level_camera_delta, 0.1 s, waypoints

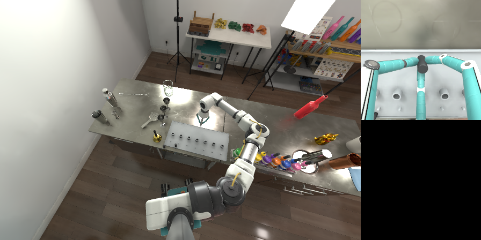R 175 1051 568, 0 100 0, 70 0 -71, 12, tips 0 -11 199, 13 7 199, -10 6 199. Base. Camera 1145, 0 87 50, 100 0 0

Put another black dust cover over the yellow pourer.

R585452436499500500488t500509497i485492494m512493495 B500500500
